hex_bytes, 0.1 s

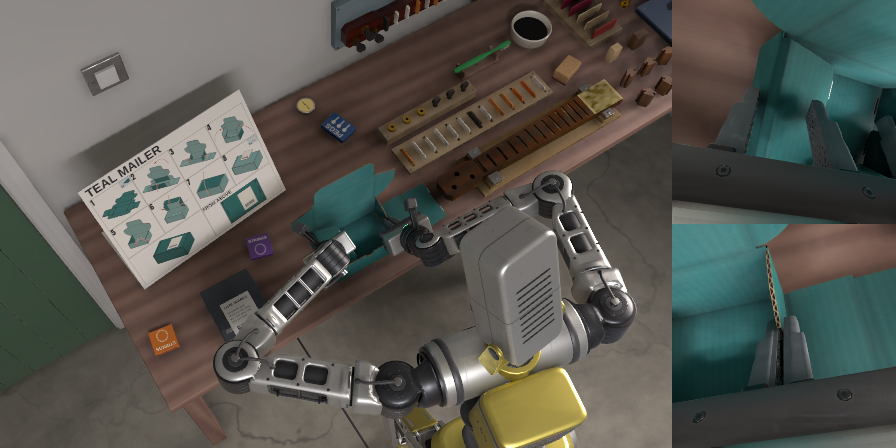R 135 1607 802, -41 64 65, 85 0 53, 2. L -6 1571 713, -4 86 50, 82 -27 51, 42. Base. Camera 1638, 1 90 44, 100 -1 0

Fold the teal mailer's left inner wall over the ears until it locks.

800800800800800800FFB8227FA84D8CE890871A99800800800
